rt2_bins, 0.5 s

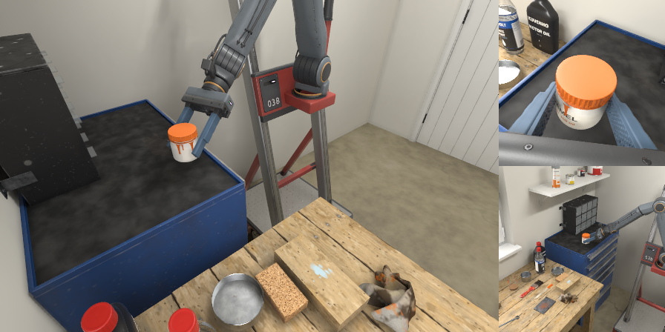R 250 -673 219, 35 -77 -53, -91 -42 0, 68. Camera 812 -882 593, -64 47 -61, 61 80 -3

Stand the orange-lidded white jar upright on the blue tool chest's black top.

0 84 105 99 128 127 114 139
